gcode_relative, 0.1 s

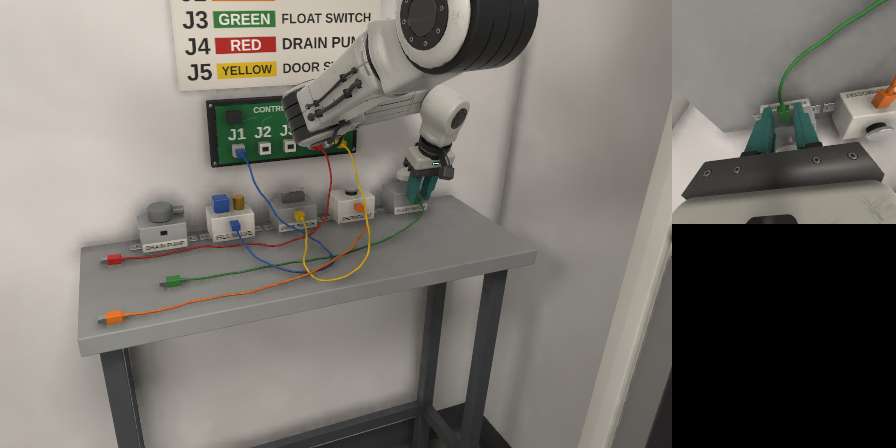R 835 -278 910, 35 0 -94, 0 100 0, 28. Base. Camera -176 353 1371, 84 -36 -42, -38 -92 2

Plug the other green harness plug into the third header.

G91 G1 X-16.9 Y2.8 Z11.0 A0.0 B0.0 C2.3 S27.9
